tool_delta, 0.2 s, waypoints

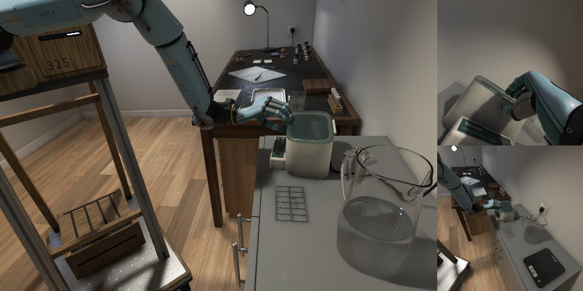R 163 337 682, 78 57 -24, 55 -82 -17, 24, tips 15 27 125, 21 66 125, 4 66 125, -12 67 122, -28 69 109. Camera 459, -5 50 86, 100 10 0

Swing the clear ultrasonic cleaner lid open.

R500509495502499500495t500504499i500499500m500499500r500497500l500498500
